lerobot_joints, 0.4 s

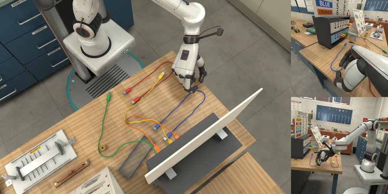R joints -29 13 108 -74 72 130, 654 128 30, 50 7 -86, 14 -99 1, 9, tips 24 45 155, 25 88 156, 9 62 105, -14 58 94, -31 55 85. Torso joints 372. Base. Camera 839 -335 955, -31 26 -91, 71 70 -4
{"j1.pos": -29.3, "j2.pos": 12.7, "j3.pos": 107.7, "j4.pos": -74.3, "j5.pos": 72.0, "j6.pos": 130.1, "grip.pos": 7, "thumb_x.pos": 24.2, "thumb_y.pos": 45.0, "thumb_z.pos": 154.8, "index_x.pos": 25.0, "index_y.pos": 88.4, "index_z.pos": 156.2, "middle_x.pos": 9.2, "middle_y.pos": 62.3, "middle_z.pos": 105.3, "ring_x.pos": -14.5, "ring_y.pos": 57.6, "ring_z.pos": 93.7, "little_x.pos": -30.7, "little_y.pos": 55.0, "little_z.pos": 84.9, "t1.pos": 371.6, "forward.pos": 0.0, "left.pos": 0.0, "turn_left.pos": 0.0}

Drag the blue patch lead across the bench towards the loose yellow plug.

{"j1.pos": -29.2, "j2.pos": 12.7, "j3.pos": 108.0, "j4.pos": -74.0, "j5.pos": 71.3, "j6.pos": 130.4, "grip.pos": 7, "thumb_x.pos": 24.2, "thumb_y.pos": 45.0, "thumb_z.pos": 154.9, "index_x.pos": 24.9, "index_y.pos": 88.3, "index_z.pos": 156.7, "middle_x.pos": 9.2, "middle_y.pos": 62.2, "middle_z.pos": 104.9, "ring_x.pos": -14.7, "ring_y.pos": 58.1, "ring_z.pos": 93.2, "little_x.pos": -30.0, "little_y.pos": 55.5, "little_z.pos": 84.8, "t1.pos": 371.6, "forward.pos": 0.1, "left.pos": 0.0, "turn_left.pos": 0.0}
